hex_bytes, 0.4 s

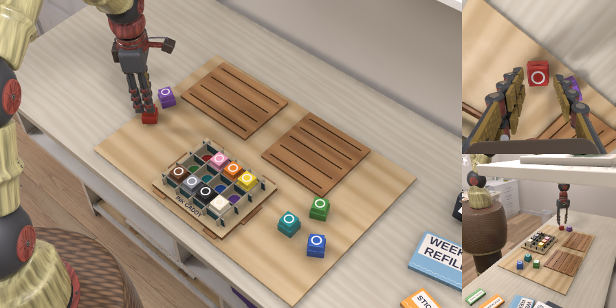R -286 1207 1178, 0 100 0, 5 0 100, 42. Base. Camera 2109, -5 77 63, 100 7 0

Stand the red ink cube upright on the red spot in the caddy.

7FB7E290981080C7EED25800800800
